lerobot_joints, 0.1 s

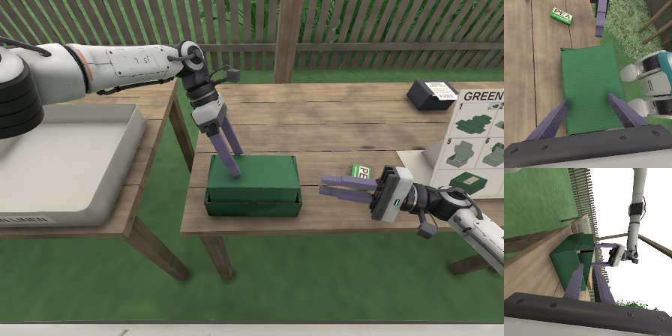R joints 4 48 -18 87 -43 65 -173, 435 -180 912, 25 96 -9, 32 1 95, 22. L joints 91 13 -114 52 -43 78 -59, 510 42 915, -34 -38 -86, -93 2 36, 99. Torso joints 400. Base. Head 0 53. Camera 143 0 1362, 61 0 -79, 0 -100 0
{"right_j1.pos": 3.7, "right_j2.pos": 47.6, "right_j3.pos": -18.5, "right_j4.pos": 87.0, "right_j5.pos": -43.1, "right_j6.pos": 64.6, "right_j7.pos": -172.6, "right_grip.pos": 18, "left_j1.pos": 91.2, "left_j2.pos": 13.2, "left_j3.pos": -113.8, "left_j4.pos": 52.4, "left_j5.pos": -43.1, "left_j6.pos": 77.6, "left_j7.pos": -58.5, "left_grip.pos": 77, "t1.pos": 400.2, "forward.pos": 0.0, "left.pos": 0.0, "turn_left.pos": 0.0, "pan.pos": 0.0, "tilt.pos": 52.6}

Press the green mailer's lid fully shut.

{"right_j1.pos": 4.2, "right_j2.pos": 47.2, "right_j3.pos": -18.8, "right_j4.pos": 86.5, "right_j5.pos": -43.3, "right_j6.pos": 64.7, "right_j7.pos": -172.5, "right_grip.pos": 18, "left_j1.pos": 90.1, "left_j2.pos": 12.4, "left_j3.pos": -114.0, "left_j4.pos": 50.5, "left_j5.pos": -43.0, "left_j6.pos": 78.5, "left_j7.pos": -59.1, "left_grip.pos": 78, "t1.pos": 399.7, "forward.pos": -0.2, "left.pos": 0.1, "turn_left.pos": 0.0, "pan.pos": -0.2, "tilt.pos": 52.6}
